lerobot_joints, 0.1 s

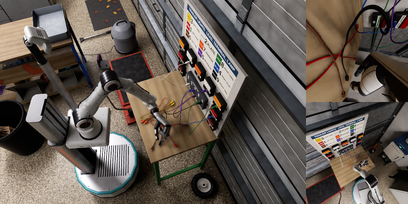R joints -20 37 116 -102 77 61, 559 -74 51, -27 -78 -56, 94 -33 0, 8, tips 21 45 177, 22 88 178, 9 62 106, -14 57 94, -31 55 85. Torso joints 578. Base. Camera 557 -707 1564, -2 53 -85, 100 -5 -5
{"j1.pos": -19.9, "j2.pos": 37.4, "j3.pos": 115.8, "j4.pos": -101.7, "j5.pos": 76.8, "j6.pos": 60.9, "grip.pos": 6, "thumb_x.pos": 21.3, "thumb_y.pos": 45.2, "thumb_z.pos": 176.7, "index_x.pos": 22.1, "index_y.pos": 87.7, "index_z.pos": 178.1, "middle_x.pos": 9.3, "middle_y.pos": 62.2, "middle_z.pos": 105.7, "ring_x.pos": -14.0, "ring_y.pos": 56.7, "ring_z.pos": 93.7, "little_x.pos": -30.6, "little_y.pos": 55.3, "little_z.pos": 84.5, "t1.pos": 578.1, "forward.pos": 0.0, "left.pos": 0.0, "turn_left.pos": 0.0}

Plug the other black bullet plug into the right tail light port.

{"j1.pos": -19.7, "j2.pos": 38.7, "j3.pos": 116.9, "j4.pos": -103.4, "j5.pos": 75.2, "j6.pos": 63.4, "grip.pos": 6, "thumb_x.pos": 21.0, "thumb_y.pos": 44.4, "thumb_z.pos": 176.3, "index_x.pos": 21.9, "index_y.pos": 87.5, "index_z.pos": 178.1, "middle_x.pos": 9.2, "middle_y.pos": 62.3, "middle_z.pos": 105.8, "ring_x.pos": -14.1, "ring_y.pos": 56.8, "ring_z.pos": 93.6, "little_x.pos": -30.2, "little_y.pos": 55.3, "little_z.pos": 84.6, "t1.pos": 578.1, "forward.pos": 0.0, "left.pos": 0.0, "turn_left.pos": 0.0}
